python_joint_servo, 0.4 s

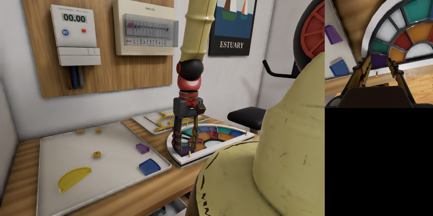R joints 37 7 47 107 1 18 -6, 358 -247 45, 0 0 -100, -53 -85 0, 52. Torso joints 292. Base. Camera 92 251 361, 57 -76 -30, -80 -60 0
arm.servo_j([0.652, 0.131, 0.818, 1.867, 0.015, 0.322, -0.111])
arm.gripper.move(0.052)
torso.move(0.292)
base.move(0.000, 0.000, 0.000)

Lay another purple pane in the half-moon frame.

arm.servo_j([0.651, 0.131, 0.817, 1.868, 0.015, 0.323, -0.110])
arm.gripper.move(0.067)
